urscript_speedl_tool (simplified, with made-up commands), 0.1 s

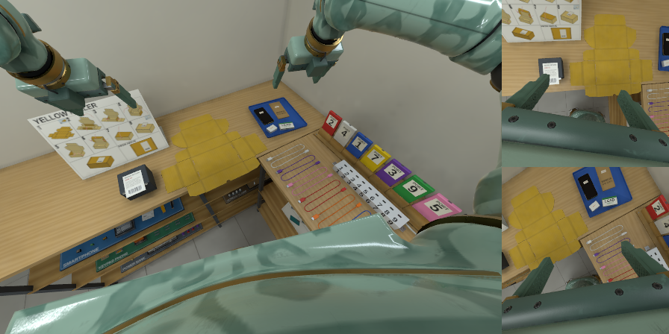R 127 256 457, -11 89 44, 97 1 23, 110. L -350 255 342, -11 89 45, 97 0 24, 110. Base. Head -14 57. Camera 717, 0 84 55, 100 0 0

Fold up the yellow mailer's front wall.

right: speedl(in_tool([-0.041, 0.000, 0.079, 0.00, 0.00, 0.00]), a=5)
right: rq_move(0)
left: speedl(in_tool([-0.043, -0.002, 0.077, 0.00, 0.00, 0.00]), a=5)
left: rq_move(0)
set_base([0.000, 0.000, 0.00])
set_head([0.00, 0.00])
